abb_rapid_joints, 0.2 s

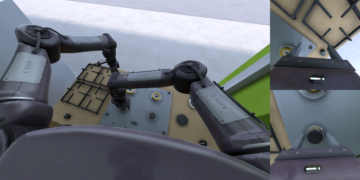R joints 81 -15 -109 78 -71 -6 7, 352 142 911, 1 0 -100, -7 -100 0, 78. L joints 97 29 -125 66 -63 18 68, 592 260 955, 0 0 -100, 88 47 0, 90. Torso joints 837. Base. Head 10 58. Camera 125 15 1533, 52 9 -85, 17 -98 0
T_ROB_R: MoveAbsJ [81.2,-14.6,-109.3,77.6,-71.4,-5.6,6.7], vmax, fine, tool0;
T_ROB_R: g_MoveTo 77.7;
T_ROB_L: MoveAbsJ [96.5,29.0,-125.0,65.8,-62.6,17.7,67.6], vmax, fine, tool0;
T_ROB_L: g_MoveTo 90.2;
Set_torso [836.7];
Set_base [0.0,0.0,0.0];
Set_head [10.0,58.1];

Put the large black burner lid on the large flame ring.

T_ROB_R: MoveAbsJ [82.5,-14.3,-107.8,78.9,-72.8,-5.0,7.5], vmax, fine, tool0;
Set_base [0.2,0.0,0.0];
Set_head [10.1,58.1];
